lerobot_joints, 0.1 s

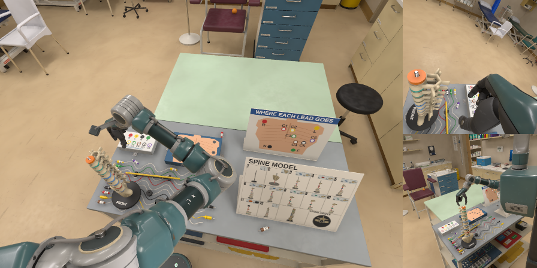R joints 43 42 -39 113 64 -79 16, 501 -75 341, -16 12 -98, 79 60 -6, 26, tips 15 19 125, 15 76 126, 6 44 74, -10 40 66, -21 39 60. Torso joints 897. Base. Camera 20 -324 969, 57 -8 -82, -20 -98 -5
{"j1.pos": 42.6, "j2.pos": 42.0, "j3.pos": -39.4, "j4.pos": 112.7, "j5.pos": 64.3, "j6.pos": -78.8, "j7.pos": 16.2, "grip.pos": 27, "thumb_x.pos": 14.9, "thumb_y.pos": 18.5, "thumb_z.pos": 124.7, "index_x.pos": 15.1, "index_y.pos": 75.8, "index_z.pos": 125.9, "middle_x.pos": 6.2, "middle_y.pos": 43.7, "middle_z.pos": 74.0, "ring_x.pos": -9.8, "ring_y.pos": 40.2, "ring_z.pos": 65.7, "little_x.pos": -21.3, "little_y.pos": 38.6, "little_z.pos": 59.9, "t1.pos": 896.6, "forward.pos": 0.0, "left.pos": 0.0, "turn_left.pos": 0.0}

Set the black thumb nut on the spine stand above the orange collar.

{"j1.pos": 32.6, "j2.pos": 45.5, "j3.pos": -41.0, "j4.pos": 119.0, "j5.pos": 49.4, "j6.pos": -73.6, "j7.pos": 27.4, "grip.pos": 20, "thumb_x.pos": 15.5, "thumb_y.pos": 21.8, "thumb_z.pos": 124.2, "index_x.pos": 15.5, "index_y.pos": 71.2, "index_z.pos": 124.9, "middle_x.pos": 6.2, "middle_y.pos": 43.9, "middle_z.pos": 73.4, "ring_x.pos": -9.9, "ring_y.pos": 40.1, "ring_z.pos": 65.5, "little_x.pos": -21.3, "little_y.pos": 39.6, "little_z.pos": 58.9, "t1.pos": 896.6, "forward.pos": 0.0, "left.pos": 0.0, "turn_left.pos": 0.0}
